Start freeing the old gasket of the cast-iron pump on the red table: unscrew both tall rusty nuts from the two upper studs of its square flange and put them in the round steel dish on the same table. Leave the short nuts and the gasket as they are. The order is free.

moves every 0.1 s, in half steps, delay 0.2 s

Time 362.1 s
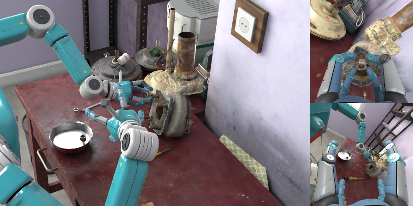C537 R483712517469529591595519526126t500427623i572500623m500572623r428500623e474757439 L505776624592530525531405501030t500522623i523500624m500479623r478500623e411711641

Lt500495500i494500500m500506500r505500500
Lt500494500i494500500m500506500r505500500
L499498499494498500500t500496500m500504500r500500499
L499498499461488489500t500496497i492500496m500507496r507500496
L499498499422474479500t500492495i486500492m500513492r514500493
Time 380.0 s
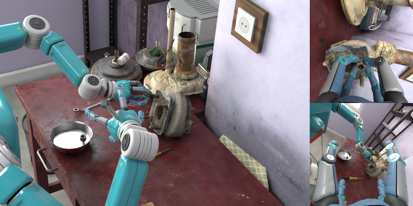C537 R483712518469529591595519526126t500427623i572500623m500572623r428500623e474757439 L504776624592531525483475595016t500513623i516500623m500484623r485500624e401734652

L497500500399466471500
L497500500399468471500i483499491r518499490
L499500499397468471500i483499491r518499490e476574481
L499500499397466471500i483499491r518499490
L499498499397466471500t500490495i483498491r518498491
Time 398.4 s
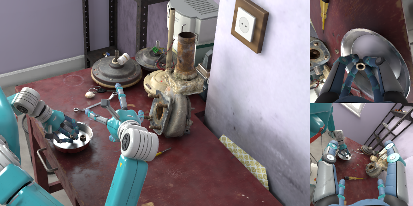C537 R483712518469529591595519526126t500427623i572500623m500572623r428500623e474757439 L441798591565576506454546424022t500516623i517500623m500482624r482500623e356798622

Lm500494500r493500501
Lr496500501
L497498500t500504501i502500500
L497490500t500504501
L497474500
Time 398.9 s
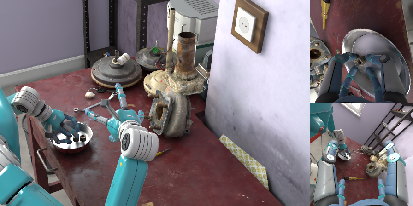C537 R483712517469529591595519526126t500427623i572500623m500572623r428500623e474757439 L441798591565575506454546424034t500523623i525500623m500475623r475500623e357797622

L500452503e534490504
L503432511t500499500e550484507
L507420522t500506500i508500500m500492500r492500500e561478507
L511420529t500515500i516500500m500484500r484500500e564474509
L515424537t500517500i518500500m500482500r482500500
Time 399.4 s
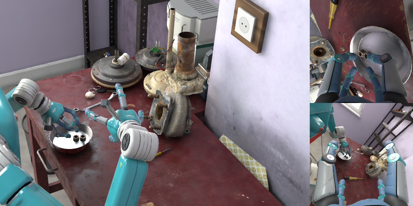C537 R483712517469529591595519526126t500427623i572500623m500572623r428500623e474757439 L441784594565575506454546424040t500527624i526500623m500474623r474500623e367794623

L519430544e554460535
L519444541e543450560
L515458535e527456554
L510474522e514474529
L505488510e505490512
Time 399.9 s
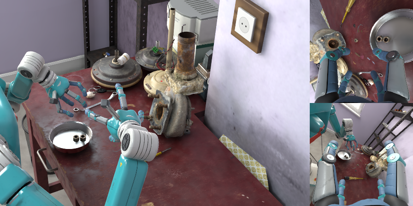C537 R483712518469529591595519526126t500427623i572500623m500572623r428500623e474757439 L446769604565576506453547425073t500543624i543500623m500457623r457500623e380783634

hold
hold
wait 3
L497498497
hold
hold
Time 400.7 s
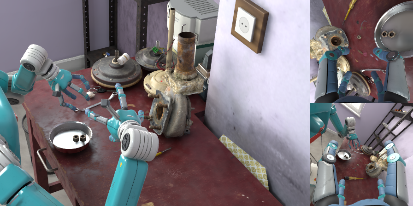C537 R483712518469529591595519526126t500427623i572500623m500572623r428500623e474757439 L447767606565576506454547425074t500544624i544500623m500456623r456500623e381782635

hold
hold
hold
hold
hold
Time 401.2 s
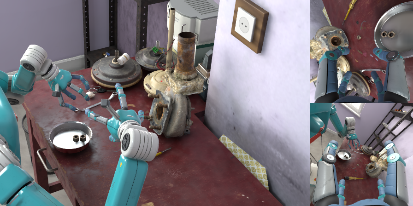C537 R483712518469529591595519526126t500427623i572500623m500572623r428500623e474757439 L446767606565576506453547425074t500544624i544500623m500456623r456500623e381782635

hold
hold
hold
hold
hold
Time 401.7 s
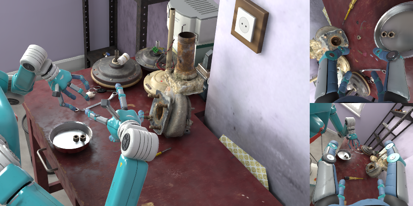C537 R483712518469529591595519526126t500427623i572500623m500572623r428500623e474757439 L446767606565576506453547425074t500544624i544500623m500456623r456500623e381782635

done
